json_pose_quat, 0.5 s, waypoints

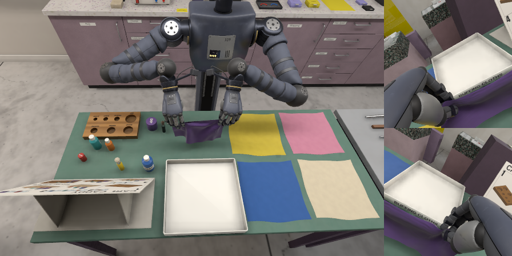R 465 -193 166, 10 19 -98, 100 -1 10, 0, tips 13 45 122, 21 56 125, 3 55 125, -12 49 119, -28 51 109. L 467 -31 166, 10 -19 -98, -99 1 -10, 0, tips 16 -36 125, 20 -50 126, 5 -46 125, -13 -47 122, -28 -49 109. Base. Camera 978 -198 826, -59 6 -80, 6 100 3
{"right": {"position": [0.465, -0.193, 0.166], "rotation": [0.033, -0.704, -0.702, -0.104], "gripper": 0.000, "thumb": [0.013, 0.045, 0.122], "index": [0.021, 0.056, 0.125], "middle": [0.003, 0.055, 0.125], "ring": [-0.012, 0.049, 0.119], "little": [-0.028, 0.051, 0.109]}, "left": {"position": [0.467, -0.031, 0.166], "rotation": [0.033, 0.695, -0.711, 0.105], "gripper": 0.000, "thumb": [0.016, -0.036, 0.125], "index": [0.020, -0.050, 0.126], "middle": [0.005, -0.046, 0.125], "ring": [-0.013, -0.047, 0.122], "little": [-0.028, -0.049, 0.109]}, "base": [0.000, 0.000, 0.000]}

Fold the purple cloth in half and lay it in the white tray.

{"right": {"rotation": [0.033, -0.704, -0.702, -0.105], "thumb": [0.020, 0.074, 0.105], "index": [0.019, 0.035, 0.116], "middle": [0.005, 0.045, 0.120]}, "left": {"position": [0.467, -0.031, 0.167], "rotation": [0.030, 0.694, -0.711, 0.105], "thumb": [0.017, -0.058, 0.117], "index": [0.020, -0.038, 0.120], "middle": [0.005, -0.042, 0.122]}}
